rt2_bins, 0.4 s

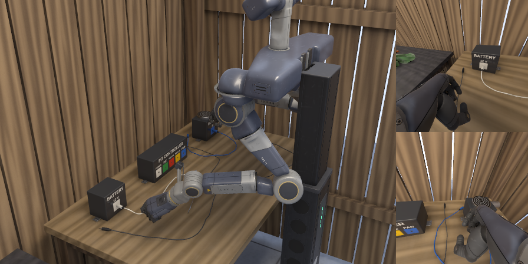R 462 -343 132, 24 41 -88, 86 -50 0, 12, tips 17 28 107, 17 66 108, 6 44 74, -10 40 66, -21 39 60. L 330 310 85, 32 -34 -88, -73 -68 0, 11, tips 18 -28 106, 17 -66 108, 6 -43 74, -10 -40 66, -22 -39 60. Base. Camera -475 1344 1048, 47 -77 -44, -86 -51 -1

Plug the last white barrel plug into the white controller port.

0 128 128 128 128 128 128 222 128 128 128 128 128 128 128 128 128 128 128 128 128 128 128 127 93 127 128 128 69 224 128 128 128 128 128 128 128 128 128 128 128 128 128 128 128 128 128 128
